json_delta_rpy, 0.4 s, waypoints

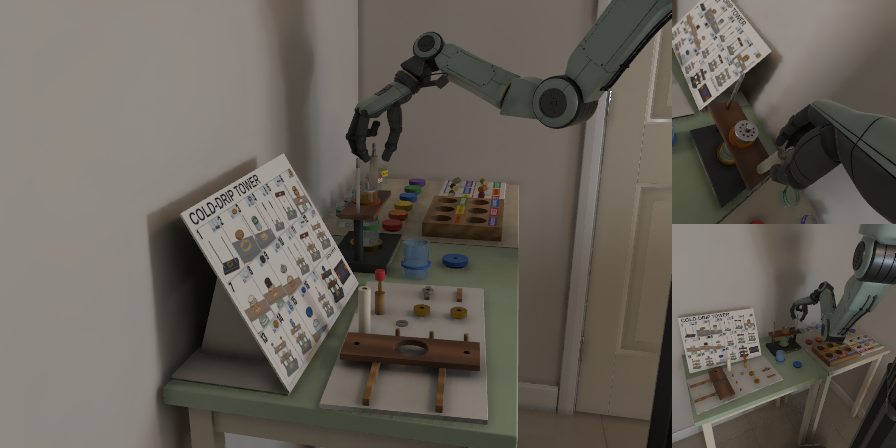R 445 -504 218, 7 -1 -100, 99 -8 7, 32, tips 19 30 149, 31 82 150, 8 82 150, -13 49 79. Base. Camera 1053 879 529, -33 -89 -30, -94 35 -1

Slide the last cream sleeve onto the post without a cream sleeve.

{"arm": {"position": {"x": 4.6, "y": 41.0, "z": 50.0}, "rotation": {"roll": 0.1, "pitch": 0.4, "yaw": 0.0}, "thumb": {"thumb_x": 0.2, "thumb_y": 0.1, "thumb_z": 0.1}, "index": {"index_x": 0.0, "index_y": -0.8, "index_z": -1.0}, "ring": {"ring_x": 0.0, "ring_y": 0.0, "ring_z": 0.2}}, "base": {"forward": 0.5, "left": 0.0, "turn_left": 0.0}}
